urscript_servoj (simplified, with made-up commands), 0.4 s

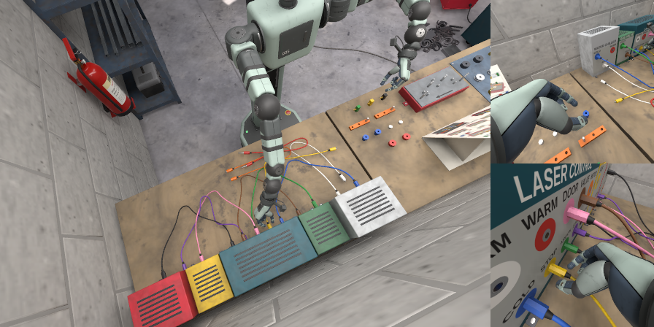R joints 93 5 -13 52 14 -11 98, 686 -399 68, 57 15 -81, -3 -98 -20, 14, tips 13 21 105, 13 58 105, 6 37 60, -8 34 55. L joints 96 97 87 123 44 -13 -50, 417 292 250, -5 -59 -81, -100 9 0, 12, tips 12 -22 104, 13 -57 105, 6 -36 62, -8 -34 55. Torso joints 792. Base. Camera 773 -460 1092, -35 8 -93, 43 90 -8
right: servoj([1.6316, 0.0888, -0.2318, 0.9035, 0.2475, -0.1959, 1.7098])
right: rq_move(210)
right: set_thumb([0.013, 0.021, 0.105])
right: set_index([0.013, 0.058, 0.105])
right: set_middle([0.006, 0.037, 0.060])
right: set_ring([-0.008, 0.034, 0.055])
left: servoj([1.6760, 1.6882, 1.5196, 2.1516, 0.7639, -0.2293, -0.8682])
left: rq_move(216)
left: set_thumb([0.012, -0.022, 0.104])
left: set_index([0.013, -0.057, 0.105])
left: set_middle([0.006, -0.036, 0.062])
left: set_ring([-0.008, -0.034, 0.055])
set_torso([0.792])
set_base([0.000, 0.000, 0.0000])

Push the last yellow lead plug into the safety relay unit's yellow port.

right: servoj([1.8611, 0.0786, -0.2886, 1.2916, 0.0946, 0.0706, 1.5300])
right: rq_move(216)
right: set_thumb([0.012, 0.022, 0.104])
right: set_index([0.013, 0.057, 0.106])
right: set_middle([0.005, 0.037, 0.062])
left: servoj([1.6760, 1.6891, 1.5195, 2.1519, 0.7635, -0.2296, -0.8686])
left: set_middle([0.006, -0.037, 0.062])
set_base([-0.001, 0.000, -0.0017])
